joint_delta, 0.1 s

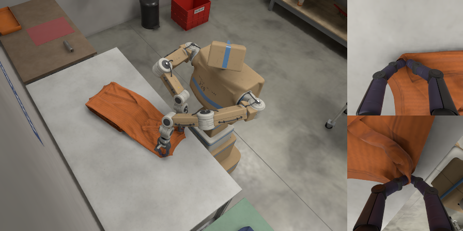R joints 109 -10 -116 100 -53 11 -4, 299 5 27, -4 10 -99, -91 -41 -1, 0, tips 0 -1 144, 0 10 149. L joints 99 -13 -124 51 -64 17 -95, 506 70 19, 17 5 -99, 29 -96 0, 0, tips 0 11 146, 0 -5 147. Torso joints 443. Base. Camera 961 724 1558, -36 -45 -82, -80 60 3

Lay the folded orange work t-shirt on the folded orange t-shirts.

R500500500500500501500500t500528480i500449458 L497498497496501501499500t500466478i500545463 B500500500
